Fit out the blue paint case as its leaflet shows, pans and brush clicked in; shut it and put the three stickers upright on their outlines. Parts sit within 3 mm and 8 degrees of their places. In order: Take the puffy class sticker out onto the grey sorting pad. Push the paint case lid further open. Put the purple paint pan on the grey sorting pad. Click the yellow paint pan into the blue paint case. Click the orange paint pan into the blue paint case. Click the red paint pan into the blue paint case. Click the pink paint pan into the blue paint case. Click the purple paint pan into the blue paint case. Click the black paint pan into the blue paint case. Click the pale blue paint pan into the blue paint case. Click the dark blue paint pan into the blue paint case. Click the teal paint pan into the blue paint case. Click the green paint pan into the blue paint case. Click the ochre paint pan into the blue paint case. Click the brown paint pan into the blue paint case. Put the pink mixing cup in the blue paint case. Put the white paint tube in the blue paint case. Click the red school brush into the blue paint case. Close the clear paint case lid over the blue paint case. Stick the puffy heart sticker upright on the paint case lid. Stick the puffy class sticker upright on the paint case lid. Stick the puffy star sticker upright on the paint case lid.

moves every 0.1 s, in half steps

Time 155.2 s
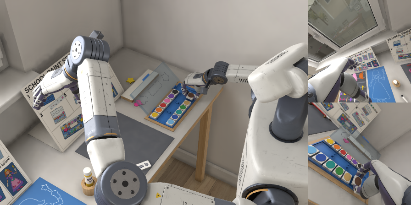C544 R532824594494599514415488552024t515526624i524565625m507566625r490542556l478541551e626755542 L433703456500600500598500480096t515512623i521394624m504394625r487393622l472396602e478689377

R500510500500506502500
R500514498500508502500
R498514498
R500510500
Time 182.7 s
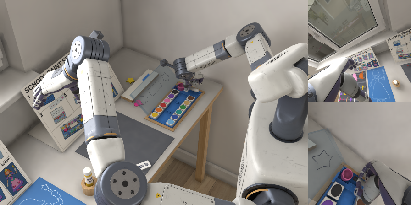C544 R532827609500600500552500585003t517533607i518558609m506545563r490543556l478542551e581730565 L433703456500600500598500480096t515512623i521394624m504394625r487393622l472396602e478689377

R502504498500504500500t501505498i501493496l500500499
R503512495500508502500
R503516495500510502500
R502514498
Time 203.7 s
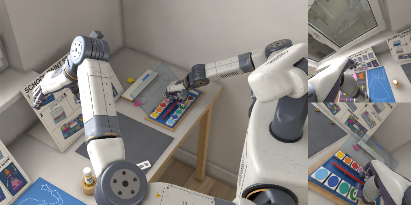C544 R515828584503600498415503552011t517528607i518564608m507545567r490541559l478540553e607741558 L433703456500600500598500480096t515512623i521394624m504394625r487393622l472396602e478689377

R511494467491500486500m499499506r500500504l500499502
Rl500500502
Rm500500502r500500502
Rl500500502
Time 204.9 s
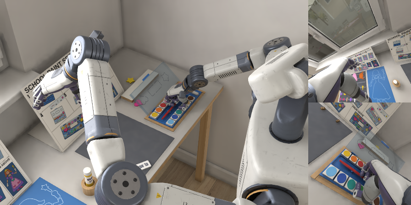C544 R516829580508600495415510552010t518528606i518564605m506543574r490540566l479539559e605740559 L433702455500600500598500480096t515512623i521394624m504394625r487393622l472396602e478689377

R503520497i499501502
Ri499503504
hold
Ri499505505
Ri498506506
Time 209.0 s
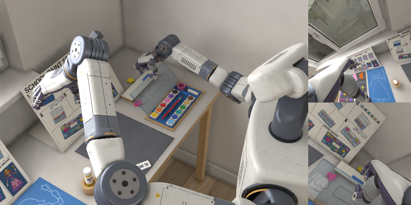C544 R483809607501600499415501552018t517523606i517571608m506543574r490540566l479539559e568771547 L433703456500600500598500480096t515512623i521394624m504394625r487393622l472396602e478689377

R500532500
R500526500
R500516500
hold
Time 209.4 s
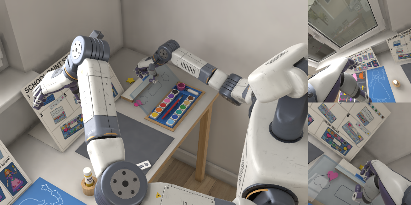C544 R483814607500600500415500552018t517523606i517571608m507543574r490540566l479539559e568772545 L433703456500600500598500480096t515512623i521394624m504394625r487393622l472396602e478689377

hold
R513498493
R524494487
R533478481
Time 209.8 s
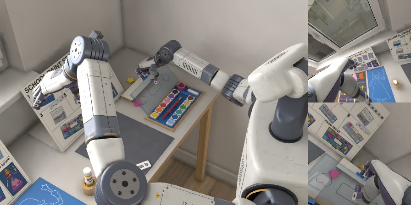C544 R485813606500600500415500552019t517523606i517571608m506544574r490540566l479539559e571773545 L433703456500600500598500480096t515512623i521394624m504394625r487393622l472396602e478689377

R540466477m499500500
R547466471
R547468471m500499500e552510493
R549470471
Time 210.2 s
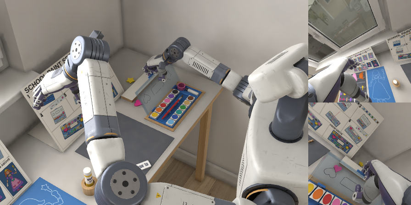C544 R494806601500600501415500552019t517524606i517571608m506544574r490540566l479539559e582774545 L433703456500600500598500480096t515512623i521394624m504394625r487393622l472396602e478689377

R552478468
R554486468i500499499
R552494468500500502500i500498499
R540502475507500513500
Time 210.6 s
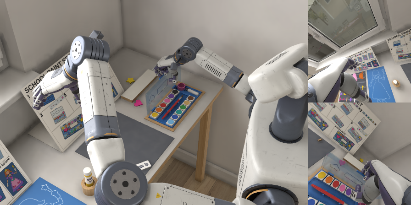C544 R505802594499600501415499552018t517524606i517571607m506543574r490540566l479539559e594777541 L433703456500600500598500480096t515512623i521394624m504394625r487393622l472396602e478689377

R529508481514500526500
R527514484517500531500m500501501
R531520481519500531500i500500501
R535526480519500531500
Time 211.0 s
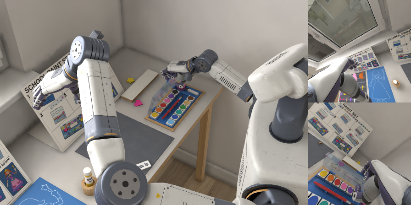C544 R511803590479597513417475551018t517524606i517570607m506544574r490540566l479539559e606785527 L433703455500600500598500480096t515512623i521394624m504394625r487393622l472396602e478689377

R537532480519500533500
R537540480517500529500
R535548480513500524500i500500499
R529552483510500516500
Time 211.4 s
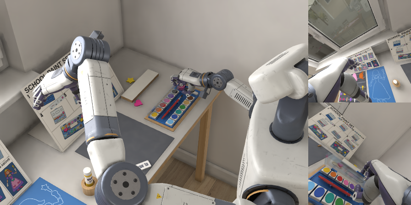C544 R518809586459588526425452545018t517524606i517570608m506543573r490540566l479539559e617789510 L434702455500600500598500480096t515512623i521394624m504394625r487393622l472396602e478689377

R526558486505500511500
R518558490m500501504
R515552493e515492493
R509540494499500496500m500500499
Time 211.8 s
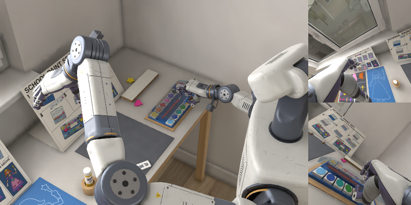C544 R523820583455585528428447544019t517523606i517570607m506544576r490540566l479539559e624787505 L433703456500600500598500480096t515512623i521394624m504394625r487393622l472396602e478689377

R505536497496500493500
R502530498494500491500
R503530497494500489500
R507520496494500489500
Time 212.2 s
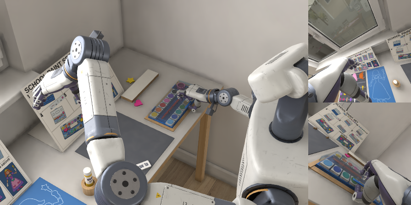C544 R524827582460588525425453546019t517523606i517570607m506544574r490540566l479539559e622788505 L433703456500600500598500480096t515512623i521394624m504394625r487393622l472396602e478689377

R511512494494500489500
R512500491494500489500
R512494491491500488500
R507486496494500491500
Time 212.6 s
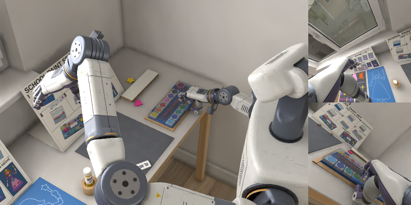C544 R527828580468593520421462549019t517523606i517570607m506544574r490540566l479539559e622788504 L433703456500600500598500480096t515512623i521394624m504394625r487393622l472396602e478689377

R502480500
R500484500
hold
hold
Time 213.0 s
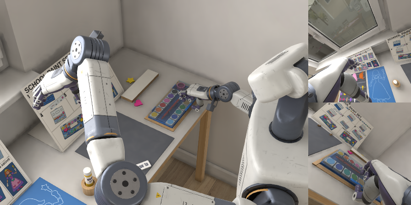C544 R528825580469593519421464549019t517523606i517570607m506544574r490540566l479539559e622788505 L433703456500600500598500480096t515512623i521394624m504394625r487393622l472396602e478689377

hold
R492478502499494496500t499494500i499506500
R480460504499486494500
R461468509500478490500
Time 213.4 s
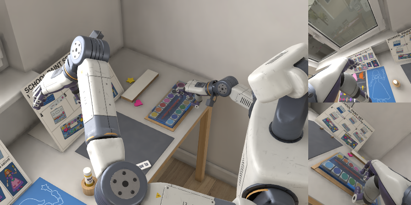C544 R525820581471594517416466543026t516518606i516576607m506544574r490540566l479539559e622786509 L433703456500600500598500480096t515512623i521394624m504394625r487393622l472396602e478689377

R443488510499472488500
R433500511501468485500
R429506511501468485500
R431508511503468485500e440478572
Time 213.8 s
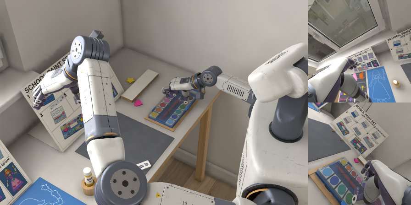C544 R511820583478597511406476523027t516517606i516576607m506544574r490540566l479539559e614781527 L433703456500600500598500480096t515512623i521394624m504394625r487393622l472396602e478689377

R431508511503468487500
R430508509503468487500
R431508511505468487500
R431508511508468488500
